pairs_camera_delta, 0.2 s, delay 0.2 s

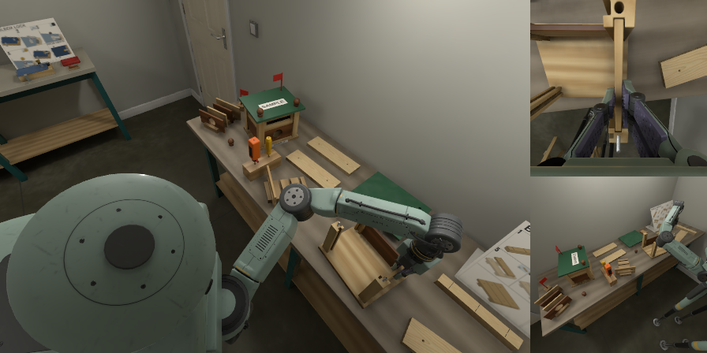R 410 287 754, 0 64 77, 48 67 -56, 9. Base. Camera 957, 0 -65 -76

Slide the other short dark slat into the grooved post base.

position x=+0 y=+1 z=+1 grip=+22 | base forward=+0 left=+0 turn_left=+0.0
